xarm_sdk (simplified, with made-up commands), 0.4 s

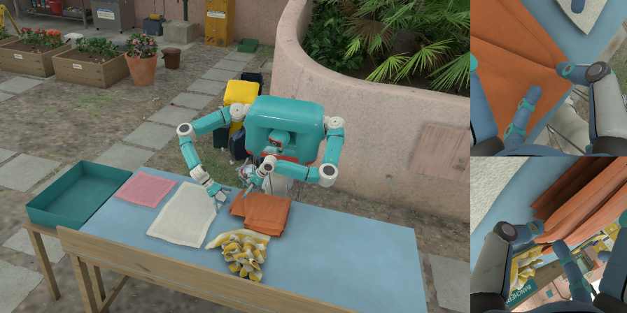R 487 -218 862, 3 71 -70, 5 70 71, 17, tips 0 -15 124, 96 0 109, 0 15 123, -96 0 108. L 376 -127 897, -4 -48 -88, -6 -87 48, 26, tips 0 20 123, 96 0 108, 0 -20 123, -95 0 110. Base. Camera 1909 141 2095, -82 -19 -54, -25 97 5
right.set_servo_cartesian([486.5, -218.1, 861.5, 134.7, -0.9, 176.5])
right.set_gripper_position(116)
right.move_thumb(0.0, -15.2, 123.5)
right.move_index(95.8, 0.0, 109.0)
right.move_middle(0.0, 15.3, 123.4)
right.move_ring(-96.0, 0.0, 108.5)
left.set_servo_cartesian([376.3, -126.6, 896.9, 151.2, 0.2, -4.0])
left.set_gripper_position(176)
left.move_thumb(0.0, 19.7, 123.1)
left.move_index(96.4, 0.0, 108.4)
left.move_middle(0.0, -19.8, 123.3)
left.move_ring(-95.2, 0.0, 109.6)
base.move(0.0, 0.0, 0.0)

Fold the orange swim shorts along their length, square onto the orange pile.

right.set_servo_cartesian([489.6, -218.6, 858.5, 134.2, -0.4, 177.7])
right.set_gripper_position(117)
right.move_thumb(0.0, -15.3, 123.5)
right.move_index(96.2, 0.0, 108.9)
right.move_middle(0.0, 15.4, 123.4)
right.move_ring(-95.9, 0.0, 108.0)
left.set_servo_cartesian([377.2, -130.8, 895.9, 150.8, 0.2, -2.7])
left.set_gripper_position(177)
left.move_thumb(0.0, 20.2, 123.1)
left.move_index(97.0, 0.0, 108.2)
left.move_middle(0.0, -19.9, 123.2)
left.move_ring(-96.9, 0.0, 108.8)
